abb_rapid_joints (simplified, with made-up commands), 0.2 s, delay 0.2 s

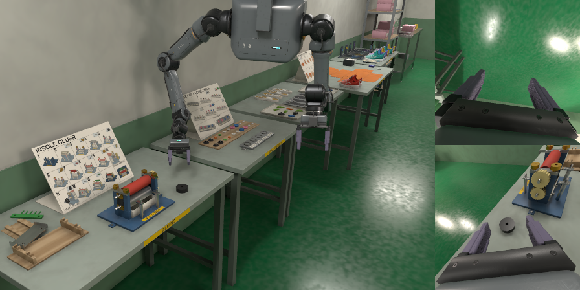R joints -18 55 -58 86 37 10 -133, 291 -329 117, 81 32 -50, 37 -93 0, 76. L joints -11 6 0 126 1 -95 -1, 417 279 331, 34 8 -94, 2 100 10, 94. Torso joints 715. Base. Camera 1863 322 908, -89 -26 -38, -29 96 2
T_ROB_R: MoveAbsJ [-17.8,54.5,-58.1,86.3,36.7,10.4,-133.5], v10, fine, tool0;
T_ROB_R: g_MoveTo 76.4;
T_ROB_L: MoveAbsJ [-11.1,5.7,0.0,126.4,0.7,-95.3,-0.5], v10, fine, tool0;
T_ROB_L: g_MoveTo 94.0;
Set_torso [715.1];
Set_base [0.0,0.0,0.0];

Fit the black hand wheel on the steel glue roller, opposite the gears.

T_ROB_R: MoveAbsJ [-8.6,45.0,-59.0,74.6,29.3,11.8,-134.7], v300, fine, tool0;
T_ROB_L: MoveAbsJ [-11.2,5.6,0.0,126.5,0.7,-95.3,-0.5], v10, fine, tool0;
Set_base [0.3,0.2,0.0];
